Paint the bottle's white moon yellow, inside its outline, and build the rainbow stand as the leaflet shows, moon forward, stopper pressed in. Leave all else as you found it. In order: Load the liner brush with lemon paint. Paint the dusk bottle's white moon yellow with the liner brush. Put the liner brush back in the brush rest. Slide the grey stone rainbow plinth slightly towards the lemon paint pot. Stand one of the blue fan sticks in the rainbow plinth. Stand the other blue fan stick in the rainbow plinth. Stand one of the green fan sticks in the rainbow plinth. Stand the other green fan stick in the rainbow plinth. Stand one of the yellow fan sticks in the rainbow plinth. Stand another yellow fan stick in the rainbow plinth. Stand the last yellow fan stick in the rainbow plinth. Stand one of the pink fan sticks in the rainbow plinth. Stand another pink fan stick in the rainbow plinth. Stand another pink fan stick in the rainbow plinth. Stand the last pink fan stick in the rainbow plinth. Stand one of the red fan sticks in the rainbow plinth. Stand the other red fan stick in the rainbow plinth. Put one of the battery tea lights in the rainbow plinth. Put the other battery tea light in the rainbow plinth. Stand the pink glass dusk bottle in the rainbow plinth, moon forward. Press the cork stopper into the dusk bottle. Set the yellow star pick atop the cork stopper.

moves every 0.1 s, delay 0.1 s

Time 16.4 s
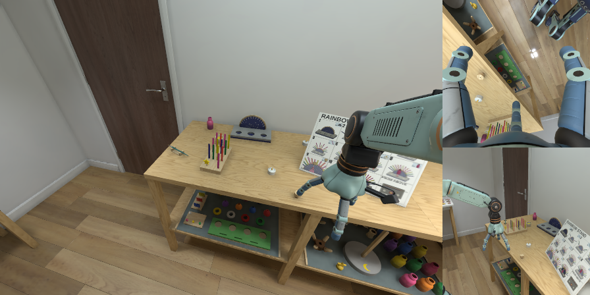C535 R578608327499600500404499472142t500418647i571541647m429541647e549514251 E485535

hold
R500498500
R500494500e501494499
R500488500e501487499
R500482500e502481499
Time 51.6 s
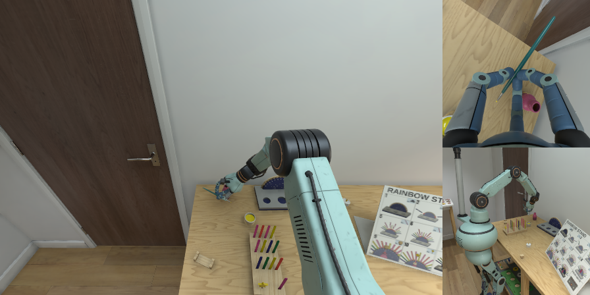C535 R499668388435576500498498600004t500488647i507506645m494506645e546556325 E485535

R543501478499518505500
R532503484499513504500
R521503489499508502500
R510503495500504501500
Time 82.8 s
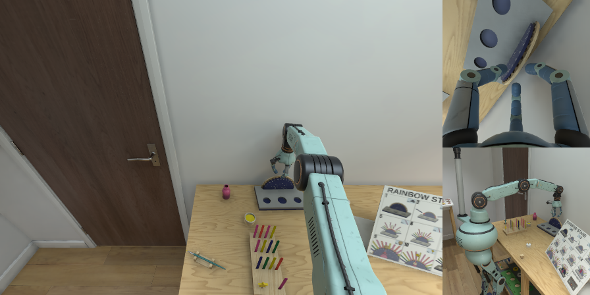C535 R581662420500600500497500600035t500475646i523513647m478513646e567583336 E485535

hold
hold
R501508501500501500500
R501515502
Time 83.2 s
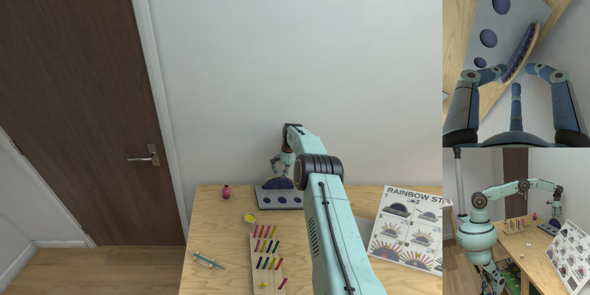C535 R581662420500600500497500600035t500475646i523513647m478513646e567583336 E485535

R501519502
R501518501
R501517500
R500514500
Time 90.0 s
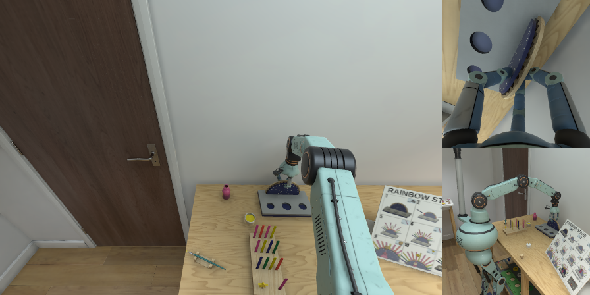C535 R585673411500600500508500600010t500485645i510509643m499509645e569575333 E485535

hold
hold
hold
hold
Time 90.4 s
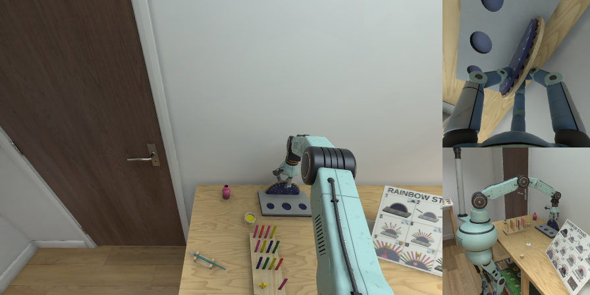C535 R585673411500600500508500600010t500485645i511509643m499509645e569575333 E485535

hold
hold
hold
hold
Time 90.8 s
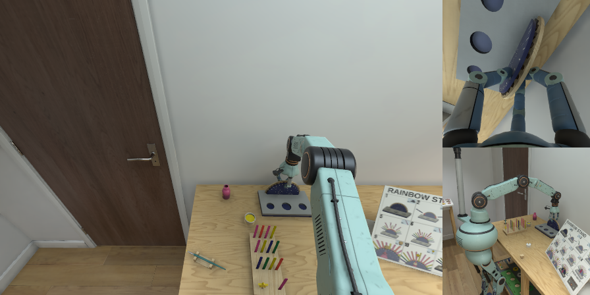C535 R585673411500600501508500600010t500485645i511509643m499509645e569575333 E485535

hold
hold
hold
hold
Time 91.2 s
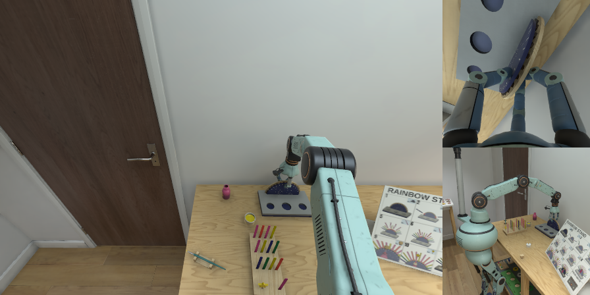C535 R585673411500600501508500600010t500485645i511509643m499509645e569575333 E485535

Rt500527482
hold
hold
hold
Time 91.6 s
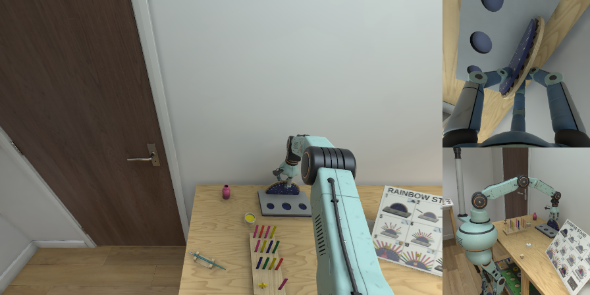C535 R585673411500600501508500600010t500485645i511509643m499509645e569575333 E485535

hold
hold
hold
hold
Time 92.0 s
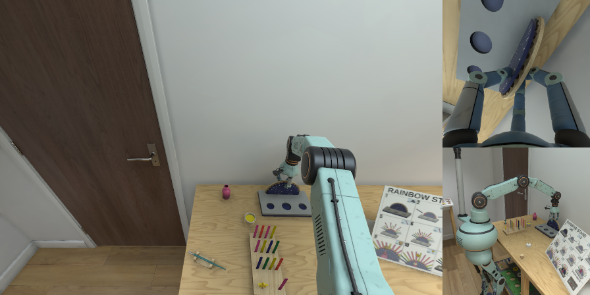C535 R585673411500600501508499600010t500485645i511509643m499509645e569575333 E485535

hold
hold
hold
hold
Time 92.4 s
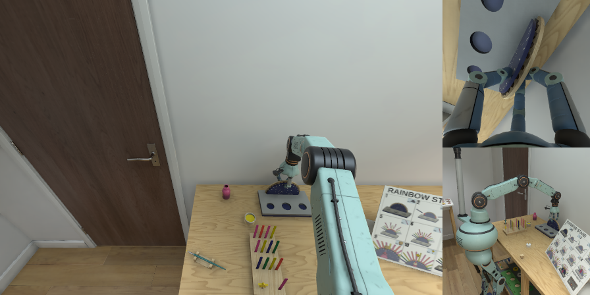C535 R585673411500600501508499600010t500485645i511509643m499509645e569575333 E485535

hold
hold
hold
Rt500527481i492478490m510471484
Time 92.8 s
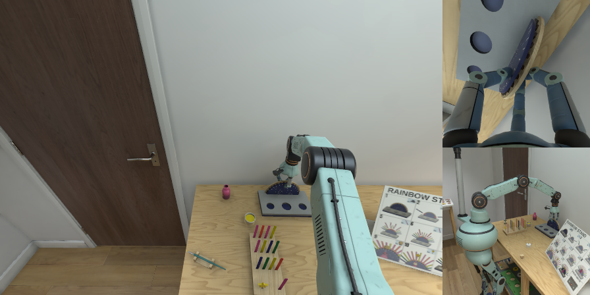C535 R585673411500600501508499600010t500485645i511509643m499509645e569575333 E485535

hold
hold
hold
hold
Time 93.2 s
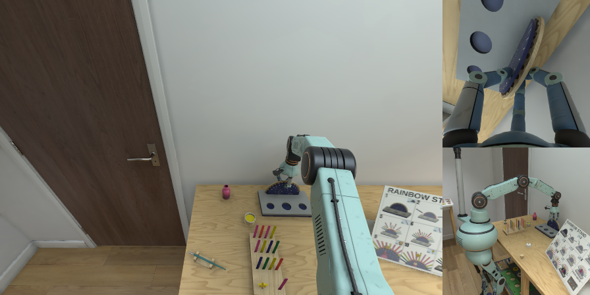C535 R585673411500600501508499600010t500485645i511509643m499509645e569575333 E485535

hold
hold
hold
hold
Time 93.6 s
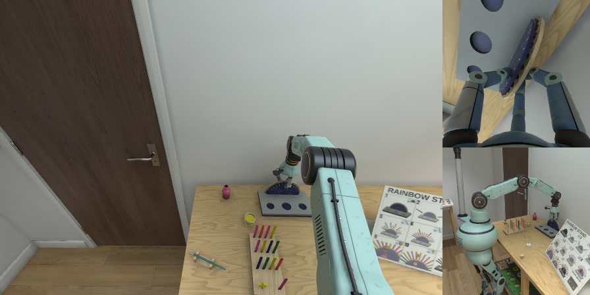C535 R585673411500600501508499600010t500485645i511509643m499509645e569575333 E485535

hold
hold
hold
hold
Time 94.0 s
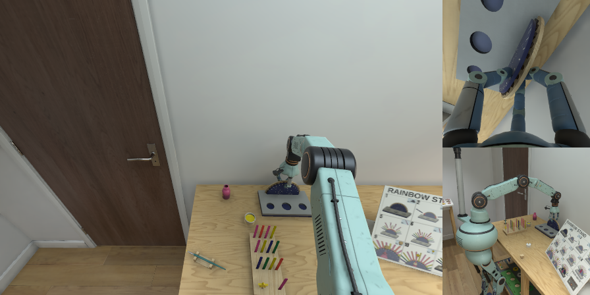C535 R585673411500600501508499600010t500485645i511509643m499509645e569575333 E485535

hold
hold
hold
hold
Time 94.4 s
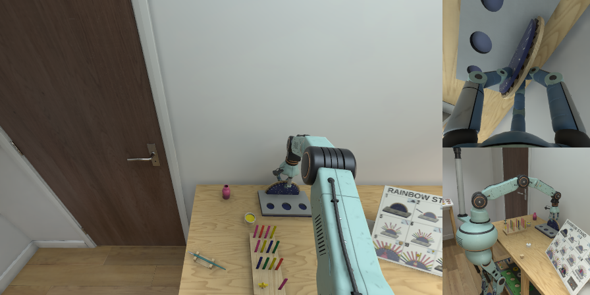C535 R585673411500600501508499600010t500485645i511509643m499509645e569575333 E485535

hold
hold
hold
hold
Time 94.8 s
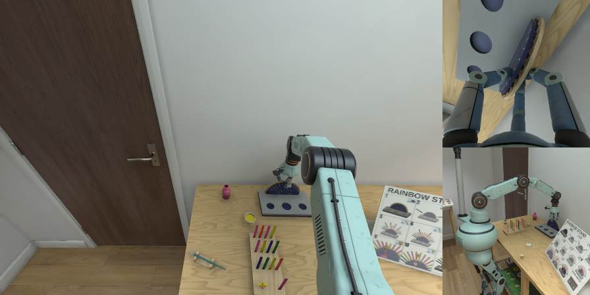C535 R585673411500600501508499600010t500485645i511509643m499509645e569575333 E485535

hold
hold
hold
hold
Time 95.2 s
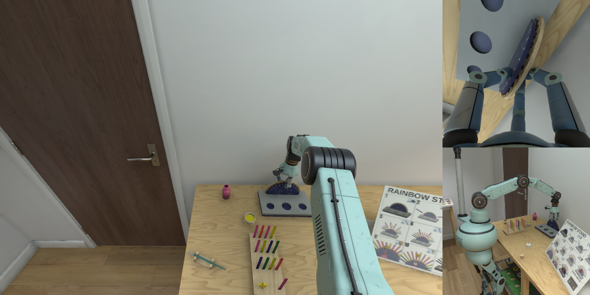C535 R585673411500600501508499600010t500485645i511509643m499509645e569575333 E485535

hold
hold
hold
hold
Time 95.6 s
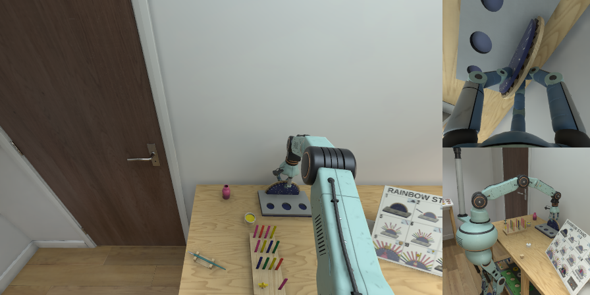C535 R585673411500600501508499600010t500485645i511509643m499509645e569575333 E485535

hold
hold
hold
hold
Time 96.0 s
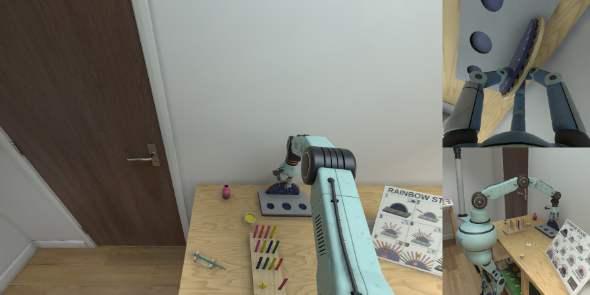C535 R585673411500600501508499600010t500485645i511509643m499509645e569575333 E485535

hold
hold
hold
hold
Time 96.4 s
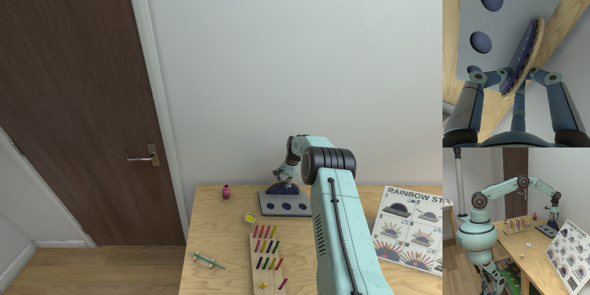C535 R585673411500600501508499600010t500485645i511509643m499509645e569575333 E485535

hold
hold
hold
hold
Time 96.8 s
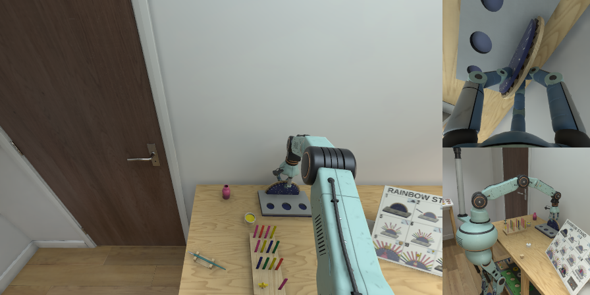C535 R585673411500600501508499600010t500485645i511509643m499509645e569575333 E485535

hold
hold
hold
hold
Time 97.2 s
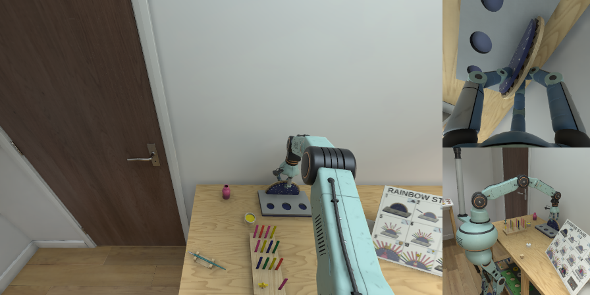C535 R585673411500600501508499600010t500485645i511509643m499509645e569575333 E485535

hold
hold
hold
hold
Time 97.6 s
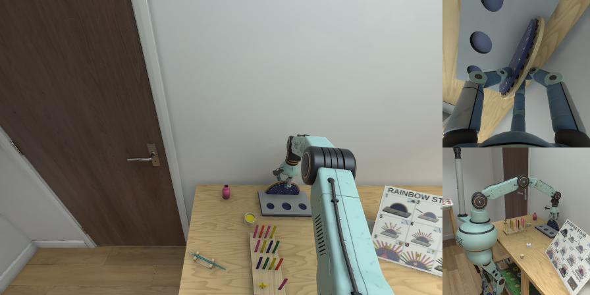C535 R585673411500600501508499600010t500485645i511509643m499509645e569575333 E485535

hold
hold
hold
hold
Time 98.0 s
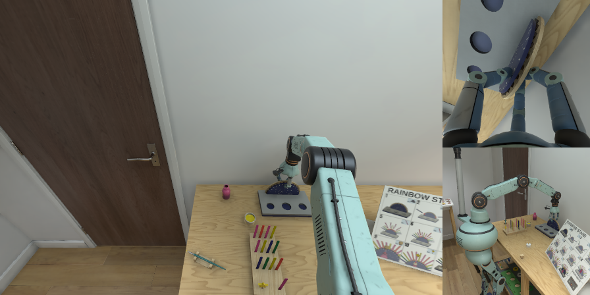C535 R585673411500600501508499600010t500485645i511509643m499509645e569575333 E485535

hold
hold
hold
hold
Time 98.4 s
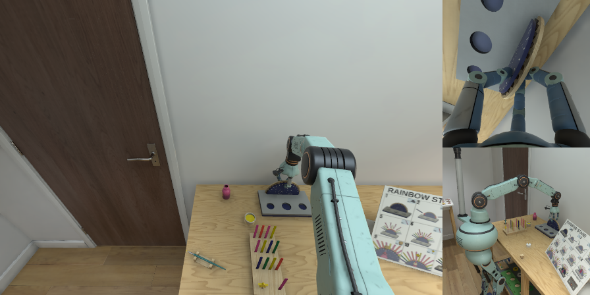C535 R585673411500600501508499600010t500485645i511509643m499509645e569575333 E485535

hold
hold
hold
hold
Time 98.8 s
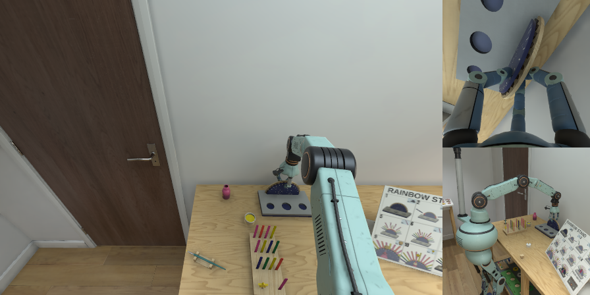C535 R585673411500600501508499600010t500485645i511509643m499509645e569575333 E485535

hold
hold
hold
hold
